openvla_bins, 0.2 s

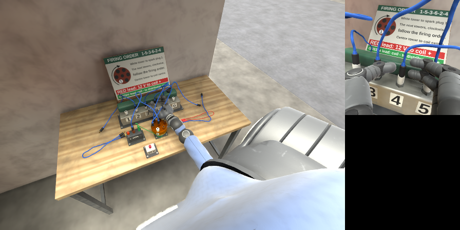R -124 -102 1073, -57 -63 54, 82 -49 29, 29, tips 0 -26 159, 15 26 160, -15 24 160. Base. Head -38 50. Camera 899, 0 -64 -77

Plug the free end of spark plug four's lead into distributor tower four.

136 130 117 126 127 129 48 128 128 128 128 128 129 128 129 128 128 128 128 128 128
